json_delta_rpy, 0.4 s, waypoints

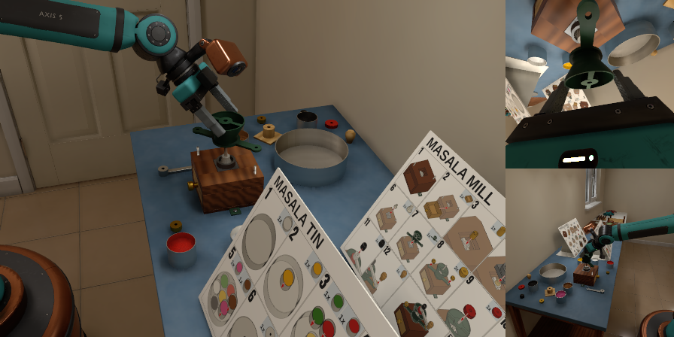R 703 -167 196, 51 -42 -75, 63 78 0, 83. Camera 364 -1056 747, 34 74 -58, 91 -41 1

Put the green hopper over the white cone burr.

{"arm": {"position": {"x": -0.4, "y": 0.3, "z": -10.3}, "grip": 0.67}}
